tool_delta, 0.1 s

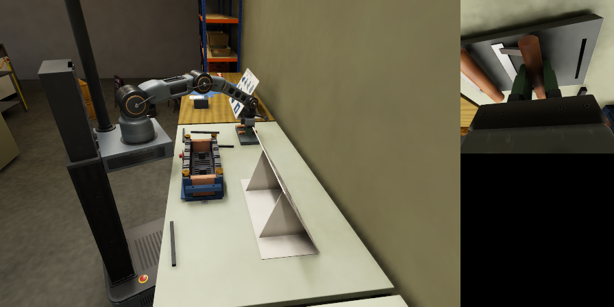R 116 636 1327, -1 100 3, 12 3 -99, 21. Base. Camera 682, 1 51 86, 100 -2 0

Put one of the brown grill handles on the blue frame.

R500499484500500500479 B500500500
